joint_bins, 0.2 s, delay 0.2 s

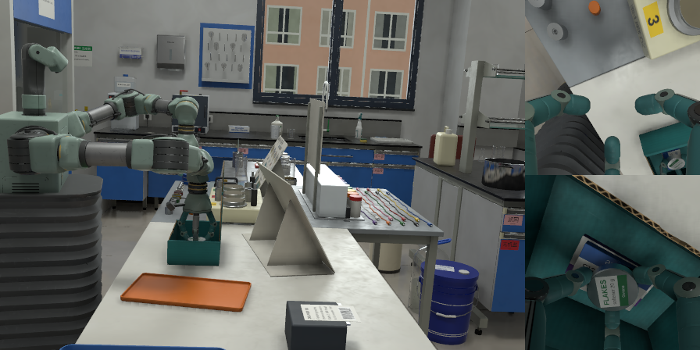R joints 94 24 -104 97 -116 92 148, 500 -85 895, 1 0 -100, 20 98 0, 50, tips 0 -33 146, 29 16 146, -29 17 146. L joints 114 47 -107 99 -108 106 11, 501 271 1038, 0 0 -100, 100 -8 0, 52, tips 0 34 135, 29 -17 135, -29 -17 135. Torso joints 355. Base. Camera 278 -1675 1389, 25 95 -17, 97 -25 5

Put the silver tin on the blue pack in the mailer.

128 128 128 128 128 128 128 107 128 125 128 129 129 128 127 129 128 128 128 128 128 128 128 128 93 128 128 128 128 128 128 128 128 128 128 128 128 128
